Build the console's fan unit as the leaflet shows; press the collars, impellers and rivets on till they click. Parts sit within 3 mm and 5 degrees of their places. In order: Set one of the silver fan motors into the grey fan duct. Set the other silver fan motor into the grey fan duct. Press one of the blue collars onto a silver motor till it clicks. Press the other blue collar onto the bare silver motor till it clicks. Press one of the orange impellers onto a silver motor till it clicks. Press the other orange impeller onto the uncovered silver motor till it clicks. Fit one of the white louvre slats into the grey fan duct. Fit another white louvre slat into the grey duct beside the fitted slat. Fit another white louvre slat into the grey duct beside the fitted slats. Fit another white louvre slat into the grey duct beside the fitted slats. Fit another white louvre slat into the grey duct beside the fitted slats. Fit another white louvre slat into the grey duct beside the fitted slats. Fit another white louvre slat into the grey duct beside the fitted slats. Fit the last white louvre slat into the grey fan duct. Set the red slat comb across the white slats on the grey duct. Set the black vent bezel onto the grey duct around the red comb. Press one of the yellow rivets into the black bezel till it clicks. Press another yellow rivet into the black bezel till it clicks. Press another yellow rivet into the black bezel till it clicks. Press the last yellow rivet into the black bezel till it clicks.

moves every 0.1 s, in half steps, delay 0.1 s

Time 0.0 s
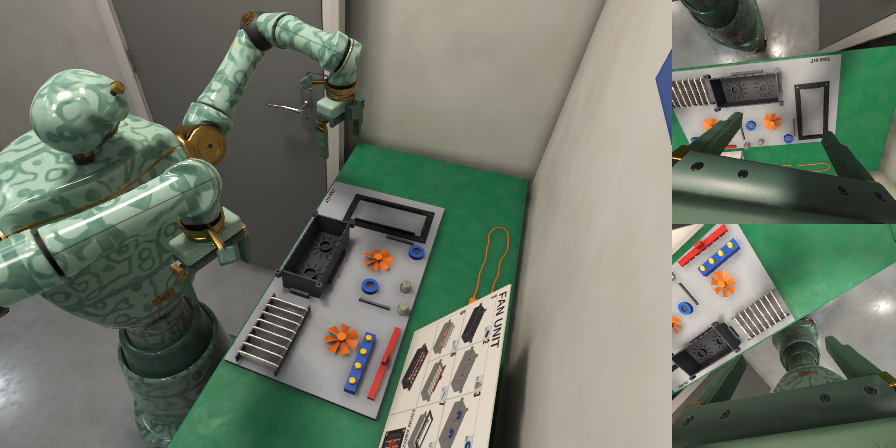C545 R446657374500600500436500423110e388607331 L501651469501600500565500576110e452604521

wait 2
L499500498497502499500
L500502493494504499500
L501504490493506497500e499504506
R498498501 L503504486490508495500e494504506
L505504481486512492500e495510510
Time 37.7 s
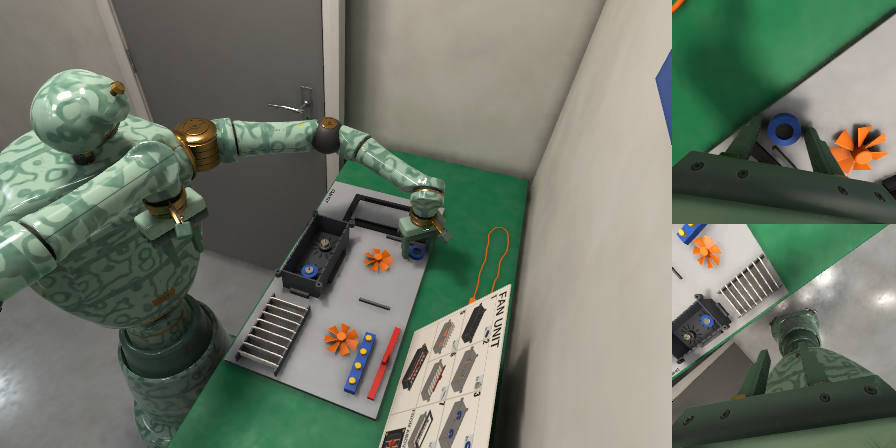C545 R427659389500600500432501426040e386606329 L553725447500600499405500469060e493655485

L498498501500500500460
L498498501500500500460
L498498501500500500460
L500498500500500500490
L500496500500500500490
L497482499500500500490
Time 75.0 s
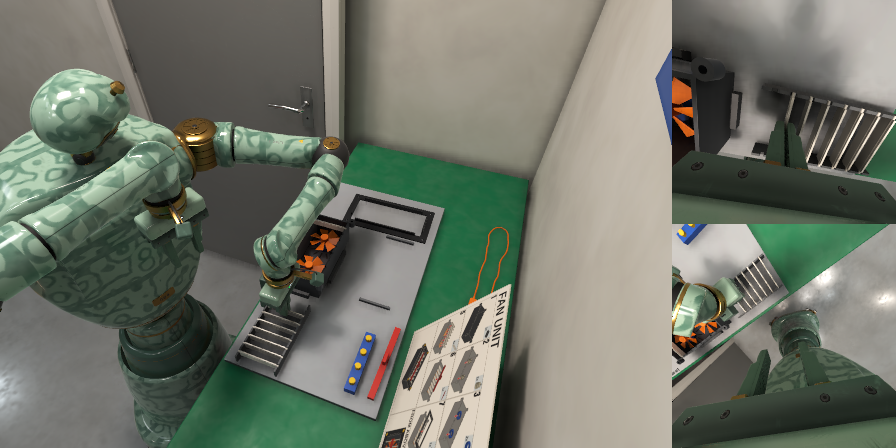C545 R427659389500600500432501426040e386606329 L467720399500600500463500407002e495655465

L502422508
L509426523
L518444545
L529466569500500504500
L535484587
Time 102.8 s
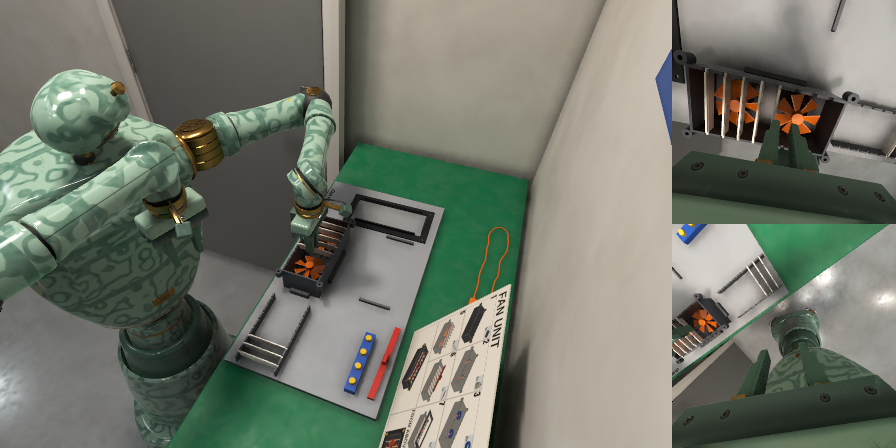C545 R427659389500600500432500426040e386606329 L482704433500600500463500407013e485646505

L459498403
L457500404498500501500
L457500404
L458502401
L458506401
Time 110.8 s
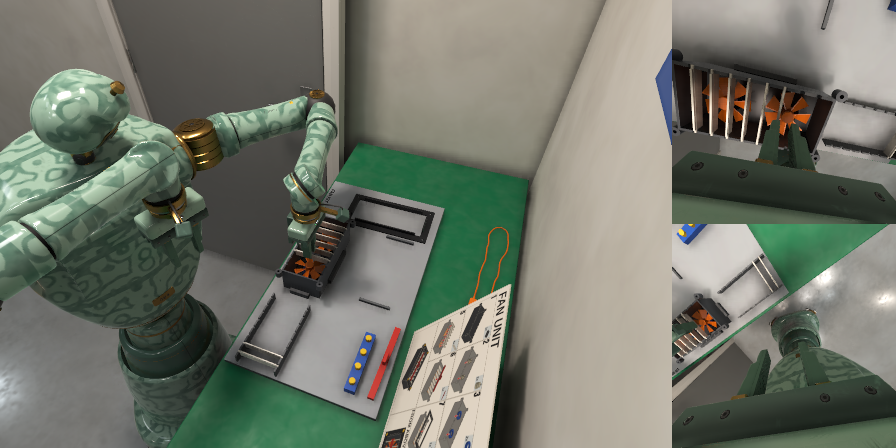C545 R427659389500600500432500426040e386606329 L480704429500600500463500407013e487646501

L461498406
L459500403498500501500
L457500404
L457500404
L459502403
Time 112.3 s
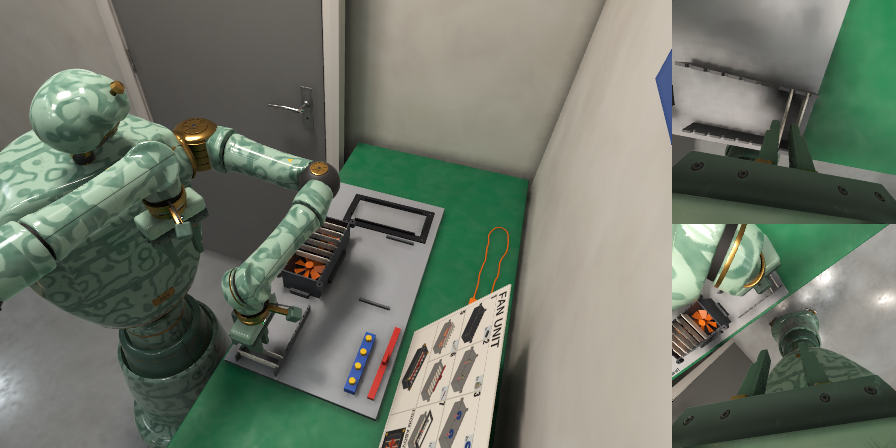C545 R427659389500600500432501426040e386606329 L457716374500600500463500407013e489654438

hold
hold
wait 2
L500514500
L500526500
L500526500
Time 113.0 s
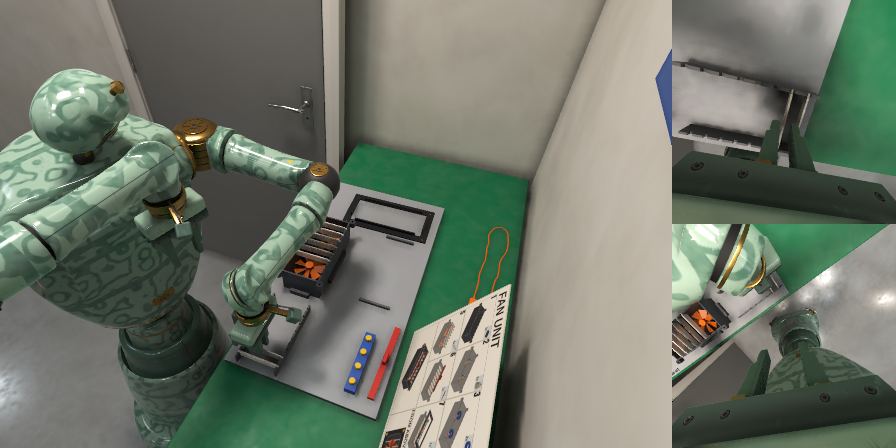C545 R427659389500600500432501426040e386606329 L457718374500600499463500407013e489655438

L500516500
L498506501
hold
hold
L500500500500500500487
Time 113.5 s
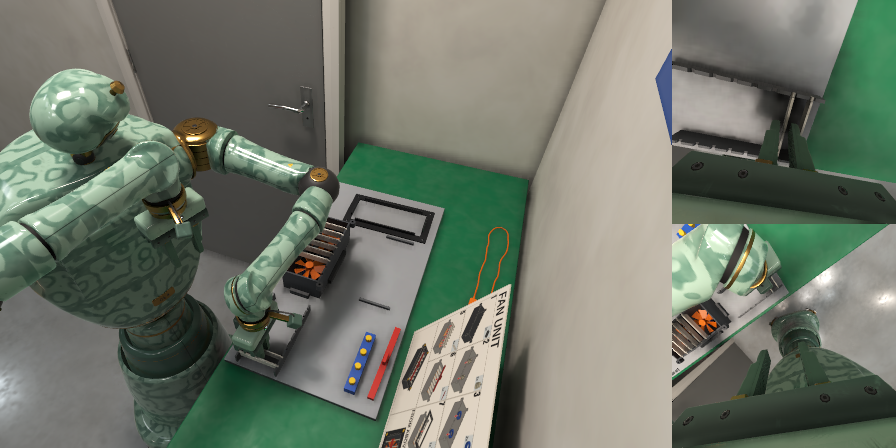C545 R427659389500600500432501426040e386606329 L457722374500600499463500407013e489657438

hold
hold
hold
L498496501
L498484501
L501466502
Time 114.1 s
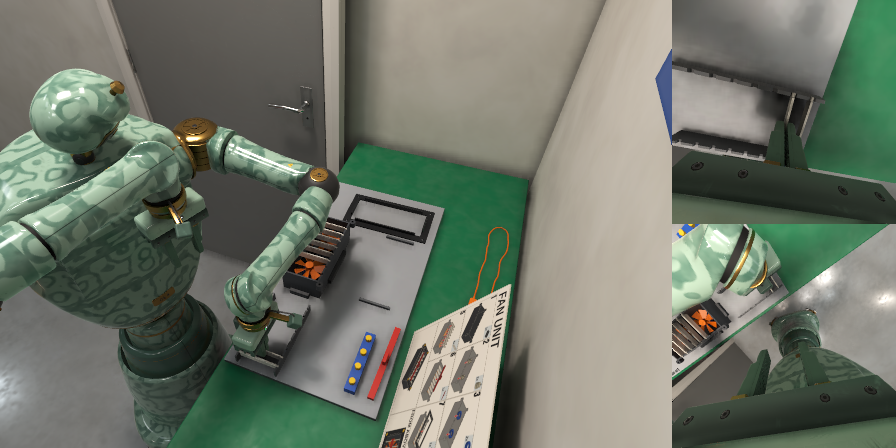C545 R427659389500600500432501426040e386606329 L457722374500600500463500407002e489657438

L502446503
L502432508
L507430524
L515438540501500502500
L524452563502500503500
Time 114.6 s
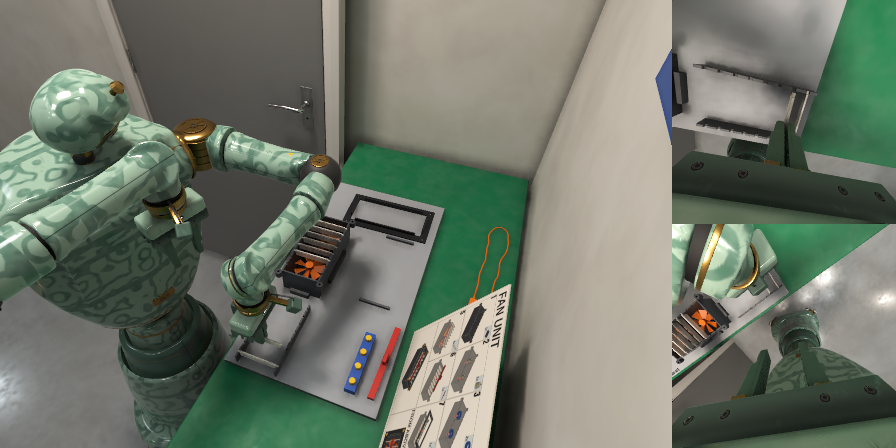C545 R427659389500600500432501426040e386606329 L458708376500600499463499407002e491649440

L531468577503500505500
L536482588503500505500
L539492594503500505500
L539498598503500505500
L539502598
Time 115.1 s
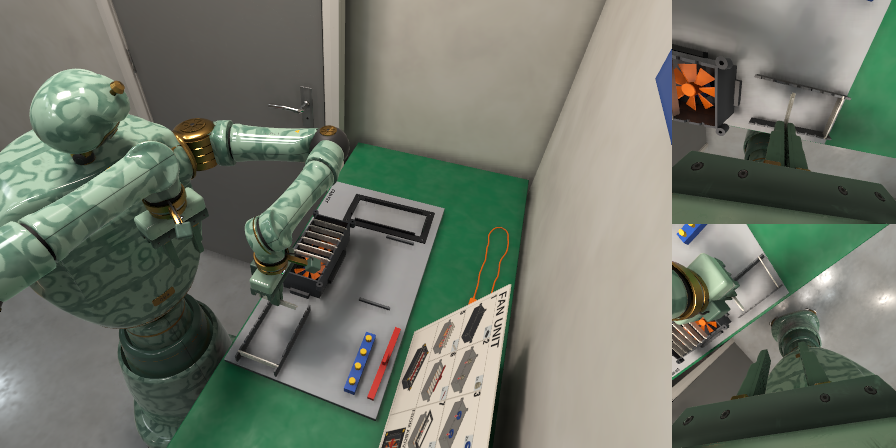C545 R427659389501600500432501426040e386606329 L466701395496600500463499407002e495645462

L539502598503500505500
L538500596
L535502587504500502500
L529504574504500502500
L522508555
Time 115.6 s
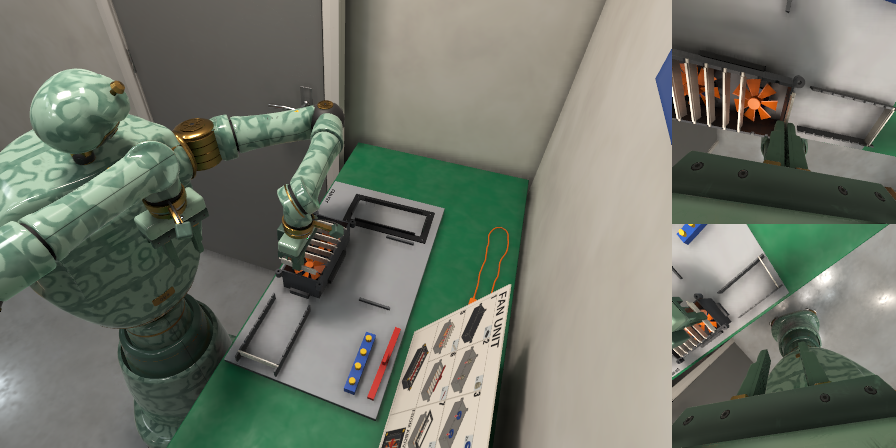C545 R427659389500600500432501426040e386606329 L476701419493600502463499407002e492645490

L514512538
L507518519
L501518506
L500510500
hold
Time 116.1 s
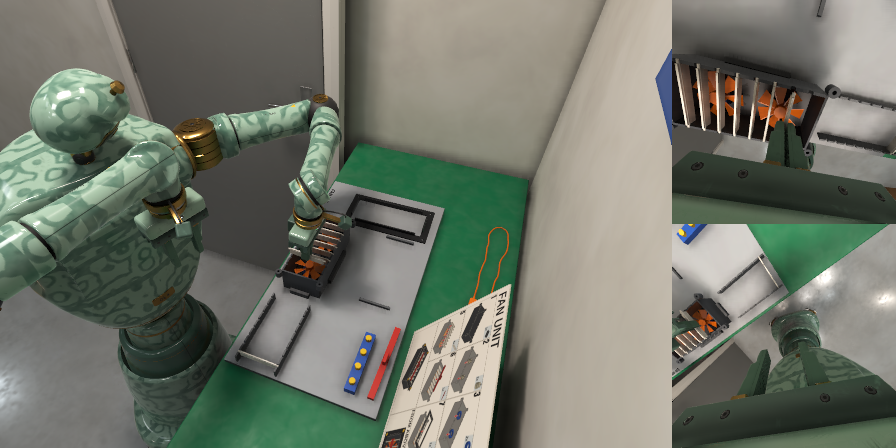C545 R427659389500600500432501426040e386606329 L479705428492600503463500407002e489647498

hold
L500508500
L500516500
L503514498
L506508499
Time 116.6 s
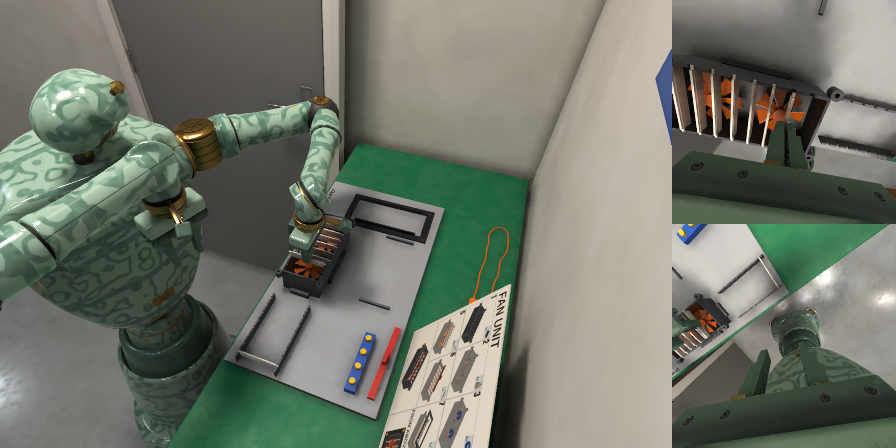C545 R427659389500600500432501426040e386606329 L480707428492600503463500407002e489648498

L503510498498502497500
L498512501496502490500
L498514501494500487500
L498514501495498489500
L498510501
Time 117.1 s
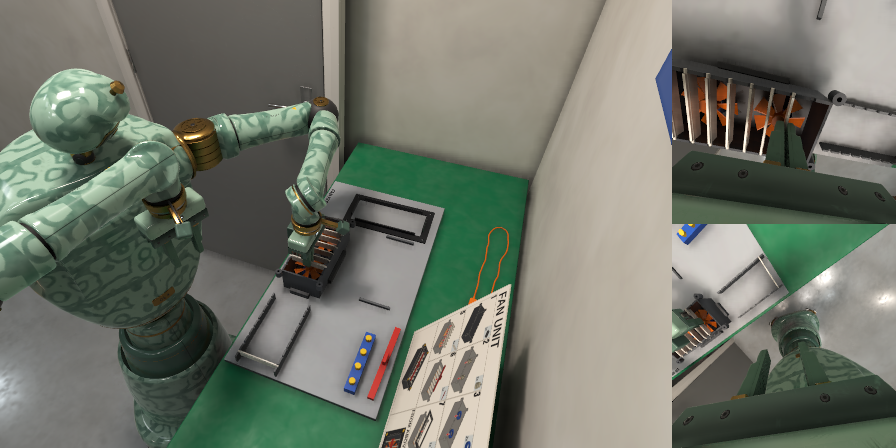C545 R427659389500600500432501426040e386606329 L480710427498600500463499407002e489649499

hold
hold
L498500501500502500511
hold
L498498501500500500500
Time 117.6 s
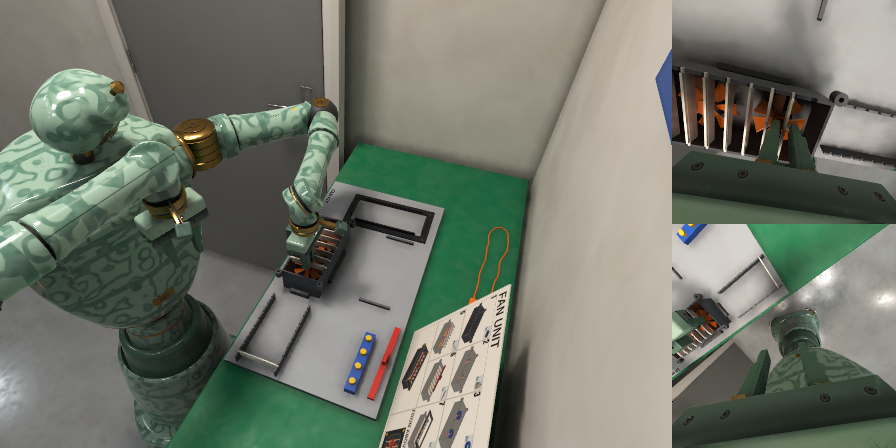C545 R427659389500600500432501426040e386606329 L480711428500600500463500407013e488649499

hold
L500496500
L500486500
L499472498
L496466493
L492468484
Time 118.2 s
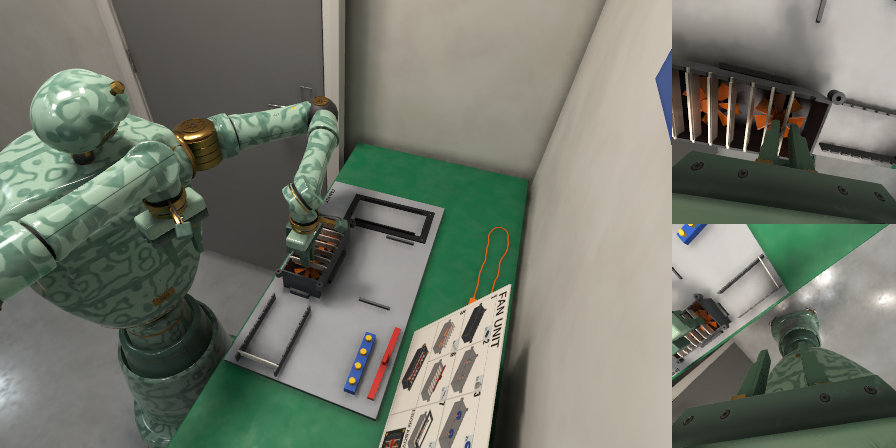C545 R427659389500600500432501426040e386606329 L480708428500600500463500407013e488648499

L483480461
L473490437e526488428
L464496419
L461498409
L459498403
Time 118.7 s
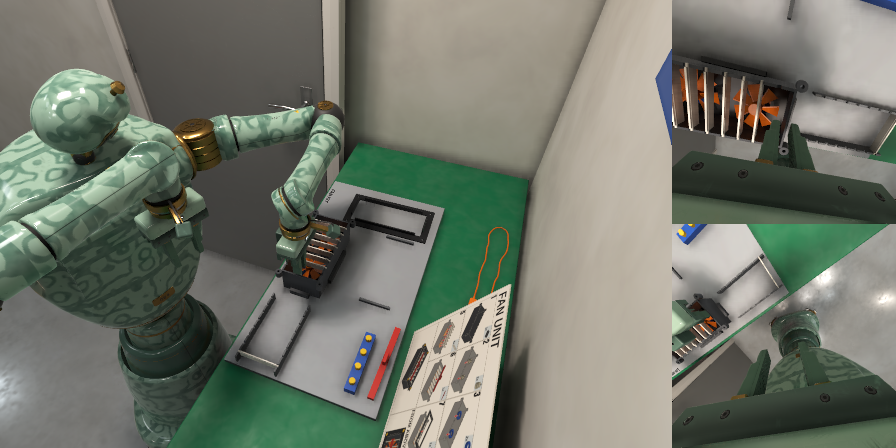C545 R427659389500600500432500426040e386606329 L475704416500600500463500407013e493646486

L458500401
L459502403
L457504404
L457508404
L460514407
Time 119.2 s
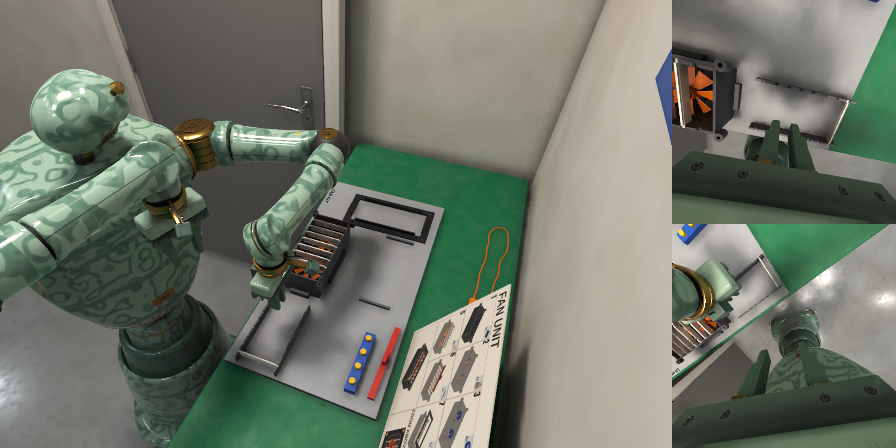C545 R427659389500600500432500426040e386606329 L463704389500600501463501407013e494647451

L464524414
L469534427
L477542448
L486544466
L495538484
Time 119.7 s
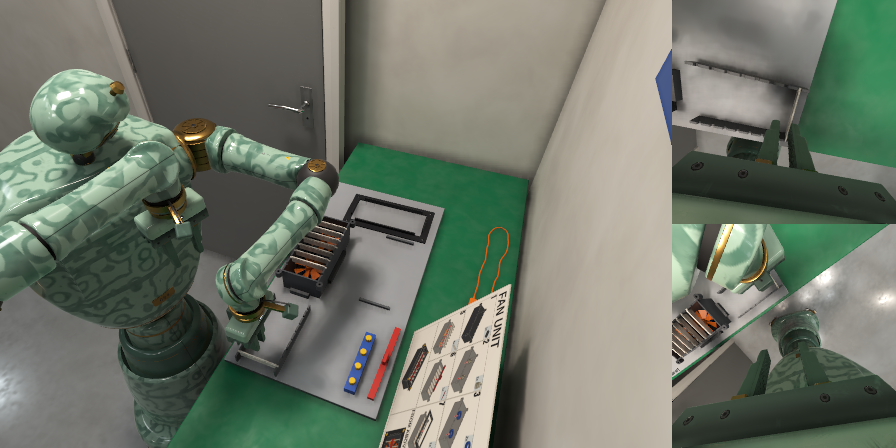C545 R427659389500600500432500426040e386606329 L456711371500600501463501407013e488651435

L499526494
L500514500
hold
hold
hold
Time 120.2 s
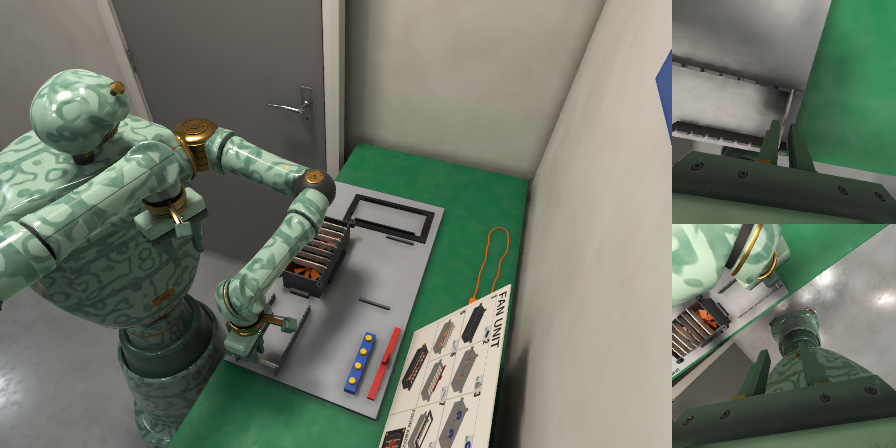C545 R427659389500600500432501426040e386606329 L455717369500600500463500407013e487655433

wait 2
L498510501
L498520501
L498522501
L500516500
L500510500
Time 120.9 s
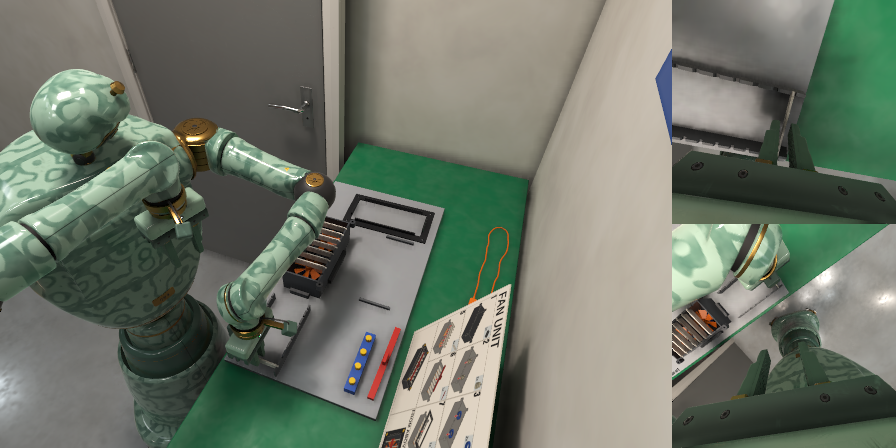C545 R427659389500600500432501426040e386606329 L455721369500600500463500407013e487657433

L500506500
L498502501
hold
L498498501500500500487
hold
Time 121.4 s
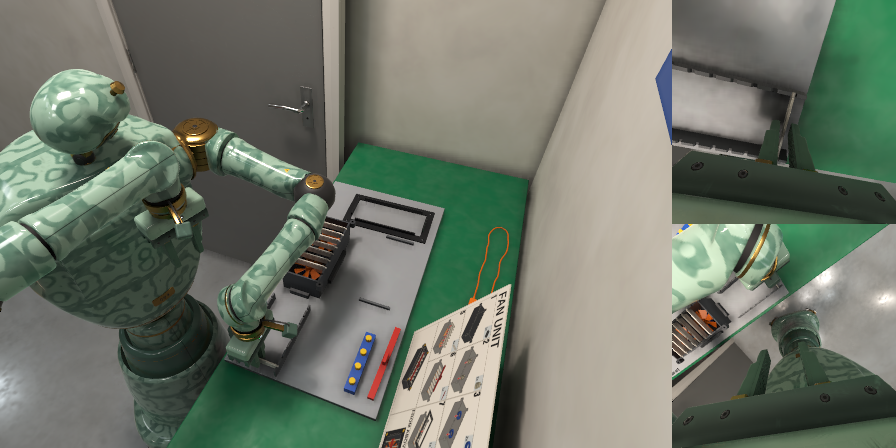C545 R427659389500600500432501426040e386606329 L455722368500600500463500407012e487658433

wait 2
L500496500
L500484500
L500468500
L499446503
L502428508
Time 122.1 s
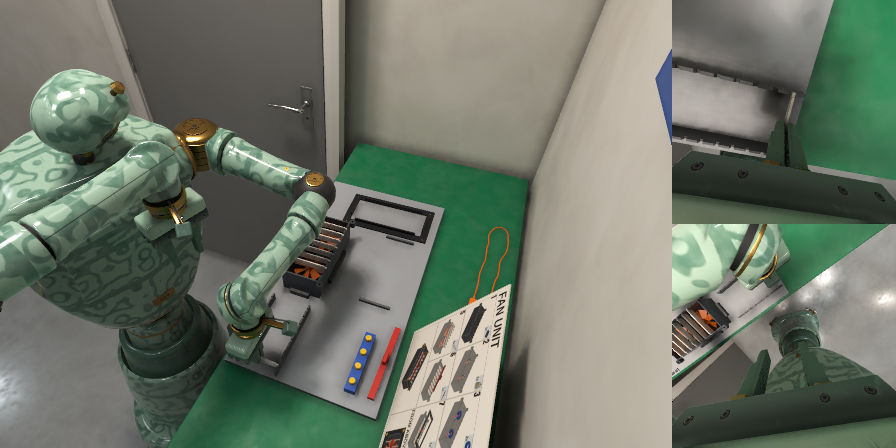C545 R427659389500600500432501426040e386606329 L455717368500600500463500407002e487654433

L507424519
L513432532501500502500
L521448553
L528462568502500503500
L532478583503500505500
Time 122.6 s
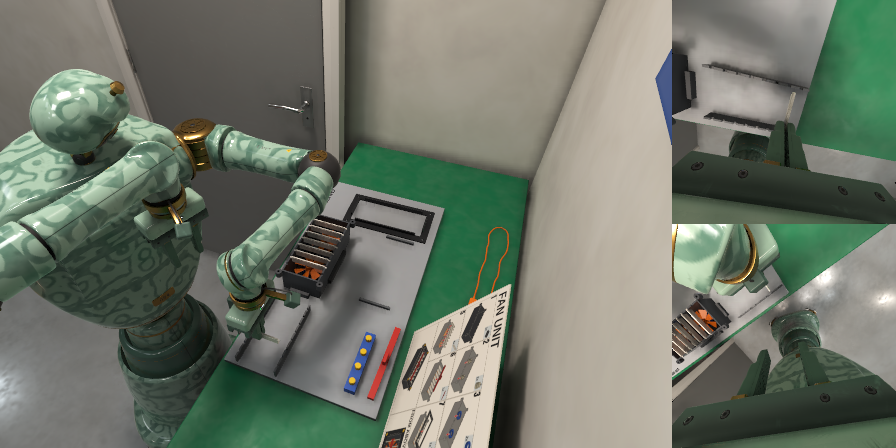C545 R427659389501600500432501426040e386606329 L459701377499600500463500407002e492645444

L538488592503500505500
L538496596503500505500
L539500598503500505500
L537502599503500505500
L537502599503500505500
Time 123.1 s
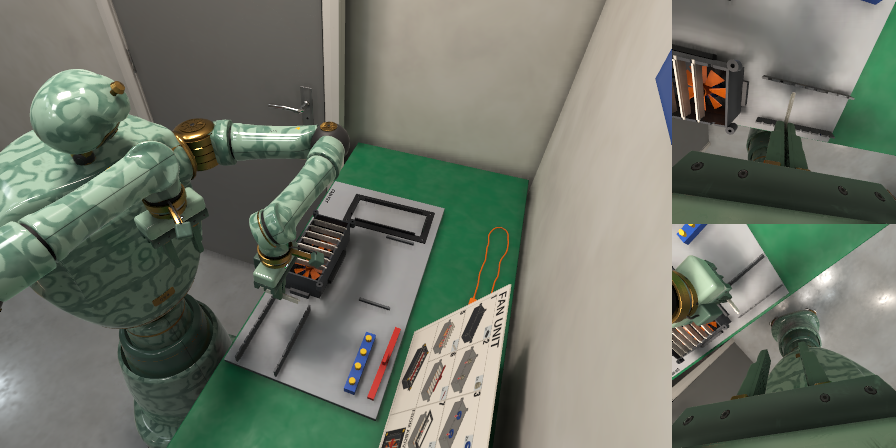C545 R427659389501600500432501426040e386606329 L467699398495600501463499407002e495644465

L535506591
L533510581502500503500
L526516561
L517522543
L507524524
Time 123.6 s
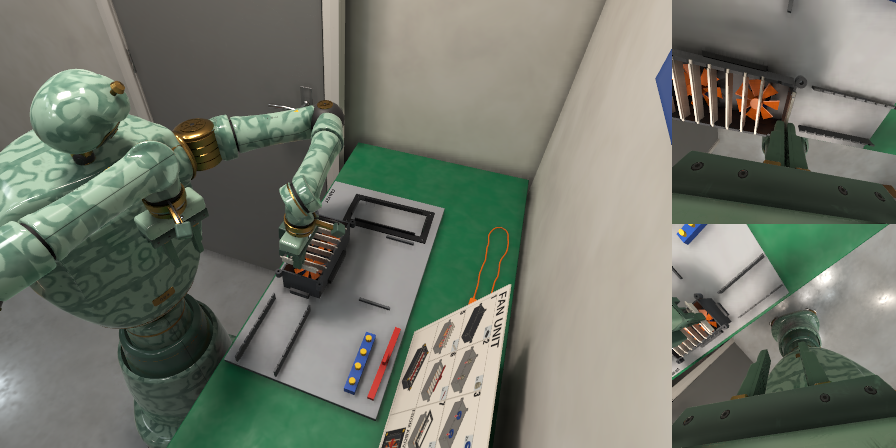C545 R427659389500600500432501426040e386606329 L476701419491600502463499407002e492646490

L502520508502500499500
L500512500
hold
hold
hold
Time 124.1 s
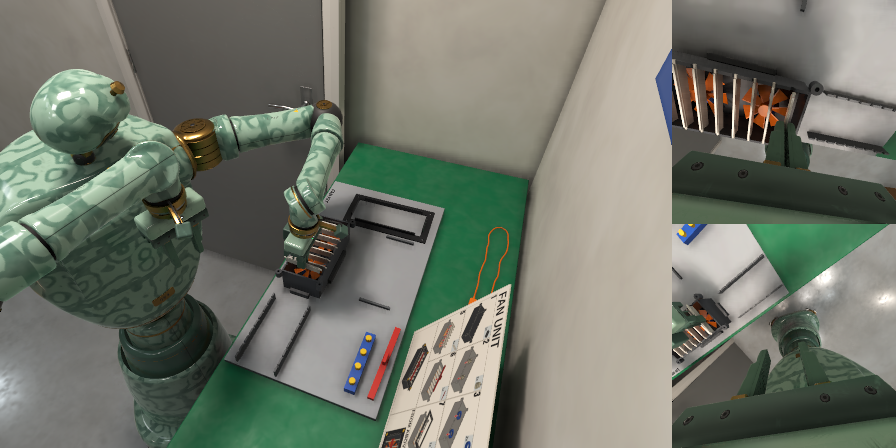C545 R427659389500600500432501426040e386606329 L477705422492600503463500407002e491647492

L500506500
L501514502
L503514501
L504510500
L503508498500500496500
L500510500498500492500
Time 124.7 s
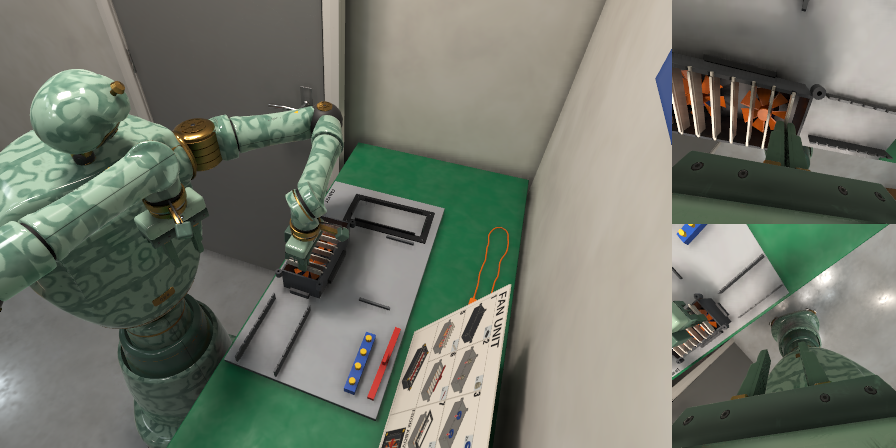C545 R427659389500600500432501426040e386606329 L478708422492600503463500407002e491648492

L498514501495500489500
L498516501495500489500
L498510501498500492500
L498502501498500497500
hold
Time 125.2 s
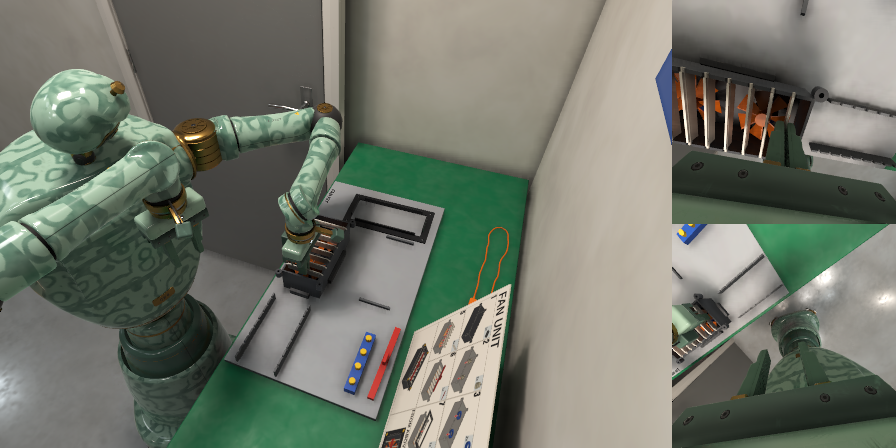C545 R427659389500600500432501426040e386606329 L478711422500600500463500407002e491650493

hold
L498500501500500500511
hold
hold
hold
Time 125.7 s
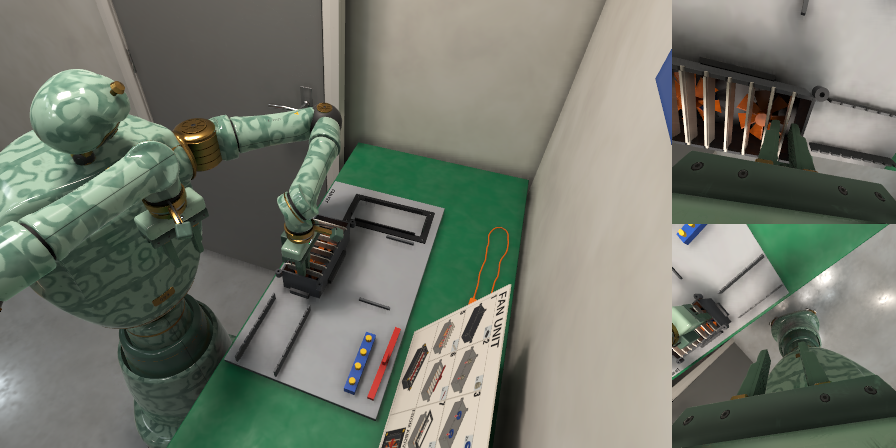C545 R427659389500600500432501426040e386606329 L478711422500600499463499407013e491650493

L499496498
L499482498
L501466497
L508458490
L520460479500500500529
L540472454e512480455
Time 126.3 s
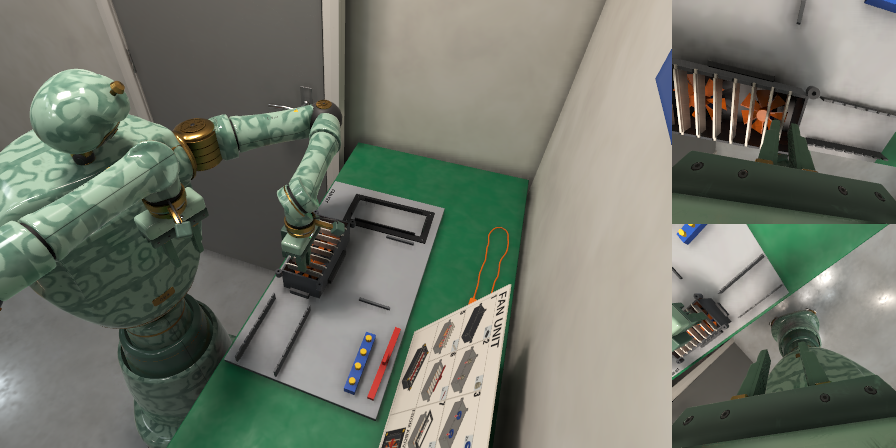C545 R427659389500600500432501426040e386606329 L479705421500600499463499407014e491648493

L558484434
L569494422500502500500
L574498417
L574500417499502498500
L574502417499502498500
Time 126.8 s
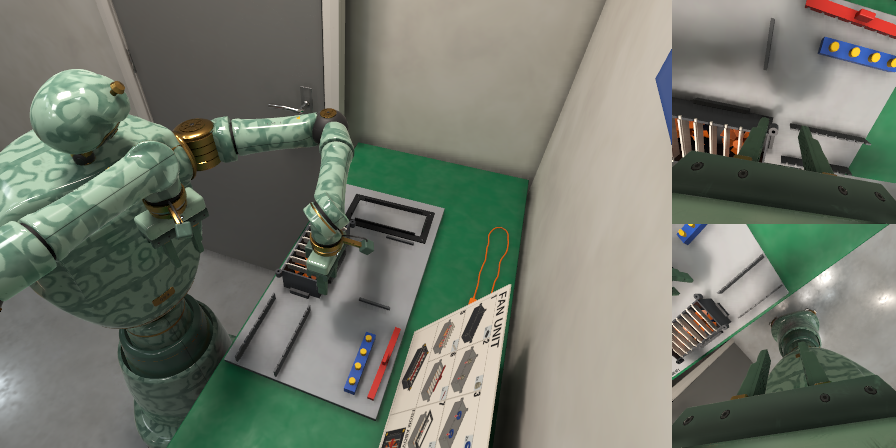C545 R427659389500600500432500426040e386606329 L495701402499600500462500407042e495644477

L574504417
L574506417499502498500
L574512417
L571520421499504498500
L565530430
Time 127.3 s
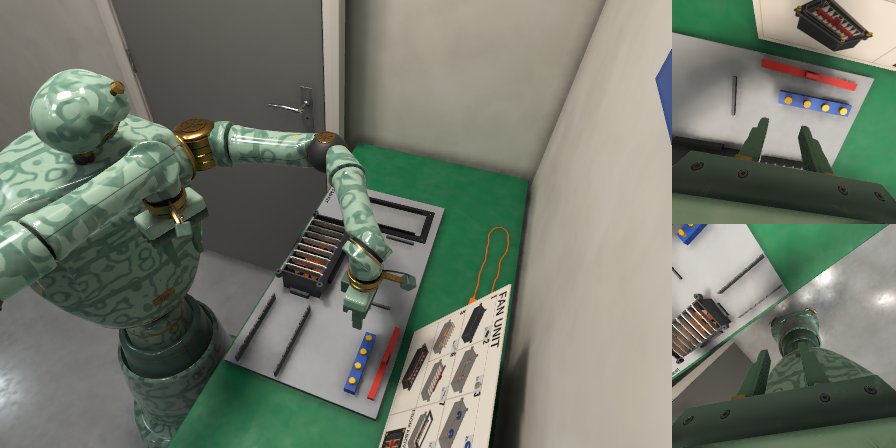C545 R427659389500600500432500426040e386606329 L514703381499600500461499408042e494644453

L555540440
L539550457
L525554473
L512544488
L504530495
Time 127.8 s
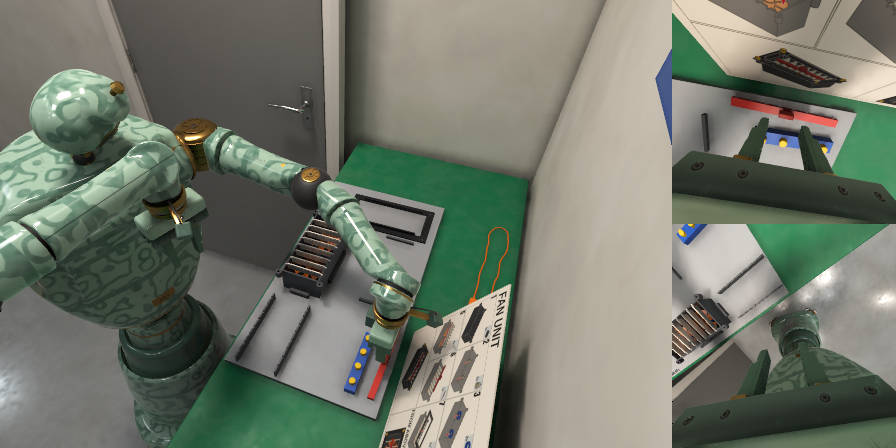C545 R427659389500600500432500426040e386606329 L525714369499600499459499409042e486651430

L502516499
hold
hold
hold
L498510501
L499522498
